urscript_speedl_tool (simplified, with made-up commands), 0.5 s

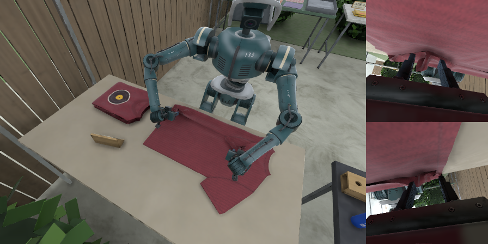R -45 819 771, 40 56 73, -88 1 47, 50. L 320 817 464, 36 65 66, -88 1 47, 50. Base. Camera 1661, 2 77 64, 100 -2 0

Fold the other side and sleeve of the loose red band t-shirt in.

right: speedl(in_tool([-0.047, 0.001, -0.154, 0.00, 0.61, -0.01]), a=5)
right: rq_move(139)
left: speedl(in_tool([-0.026, -0.002, -0.153, -0.01, 0.55, -0.01]), a=5)
left: rq_move(140)
set_base([0.000, 0.000, 0.000])
